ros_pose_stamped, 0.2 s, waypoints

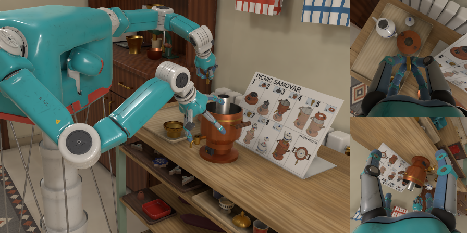R 508 8 248, 31 60 -74, -82 56 11, 126, tips 0 -73 123, 72 0 123, 0 72 123, -72 0 123. L 400 502 249, 6 57 -82, 77 50 40, 9, tips 0 11 122, 12 0 122, 0 -11 122, -12 0 122. Base. Camera 734 -1048 675, -27 89 -36, 95 30 4
right_pose: {position: {x: 0.5084, y: 0.0080, z: 0.2480}, orientation: {x: -0.416, y: 0.834, z: 0.214, w: 0.292}}
right_gripper: {position: 0.1261}
right_thumb: {thumb_x: 0.0000, thumb_y: -0.0726, thumb_z: 0.1232}
right_index: {index_x: 0.0724, index_y: 0.0000, index_z: 0.1233}
right_middle: {middle_x: 0.0000, middle_y: 0.0724, middle_z: 0.1233}
right_ring: {ring_x: -0.0724, ring_y: 0.0000, ring_z: 0.1233}
left_pose: {position: {x: 0.3997, y: 0.5025, z: 0.2494}, orientation: {x: -0.411, y: -0.861, z: -0.281, w: 0.101}}
left_gripper: {position: 0.0090}
left_thumb: {thumb_x: 0.0000, thumb_y: 0.0111, thumb_z: 0.1219}
left_index: {index_x: 0.0119, index_y: 0.0000, index_z: 0.1216}
left_middle: {middle_x: 0.0000, middle_y: -0.0112, middle_z: 0.1220}
left_ring: {ring_x: -0.0119, ring_y: 0.0000, ring_z: 0.1218}
base: {forward: 0.0000, left: 0.0000, turn_left: 0.000}

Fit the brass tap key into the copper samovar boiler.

right_pose: {position: {x: 0.5083, y: 0.0080, z: 0.2473}, orientation: {x: -0.419, y: 0.833, z: 0.214, w: 0.293}}
left_pose: {position: {x: 0.4153, y: 0.4848, z: 0.2851}, orientation: {x: -0.471, y: -0.829, z: -0.288, w: 0.085}}
left_gripper: {position: 0.0000}
left_thumb: {thumb_x: 0.0000, thumb_y: 0.0022, thumb_z: 0.1170}
left_index: {index_x: 0.0009, index_y: 0.0010, index_z: 0.1155}
left_middle: {middle_x: 0.0000, middle_y: 0.0019, middle_z: 0.1149}
left_ring: {ring_x: 0.0002, ring_y: 0.0010, ring_z: 0.1156}
base: {forward: 0.0001, left: 0.0000, turn_left: 0.000}
